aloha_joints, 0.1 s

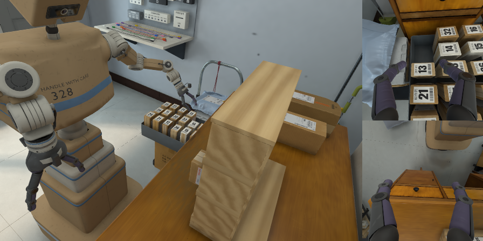R joints 125 42 -105 120 -84 22 76, 349 -279 406, 0 0 -100, 0 100 0, 126, tips 0 -74 146, 0 74 147. L joints -26 47 45 71 -55 1 121, 302 658 178, 70 -1 -71, -2 -100 -1, 72, tips 0 45 146, 0 -44 147. Torso joints 360. Base. Camera 786 -456 915, -36 73 -58, 86 50 8
[-0.455, 0.826, 0.782, 1.240, -0.961, 0.022, 2.119, 0.57, 0.000, 0.045, 0.146, 0.000, -0.044, 0.147, 2.185, 0.739, -1.841, 2.099, -1.461, 0.391, 1.327, 1.00, 0.000, -0.074, 0.146, 0.000, 0.074, 0.147, 0.360, 0.000, 0.000, 0.000]

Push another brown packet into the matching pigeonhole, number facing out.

[-0.456, 0.829, 0.782, 1.237, -0.964, 0.015, 2.125, 0.58, 0.000, 0.045, 0.146, 0.000, -0.044, 0.147, 2.185, 0.739, -1.841, 2.099, -1.462, 0.391, 1.327, 1.00, 0.000, -0.074, 0.146, 0.000, 0.074, 0.147, 0.360, 0.000, 0.000, 0.000]
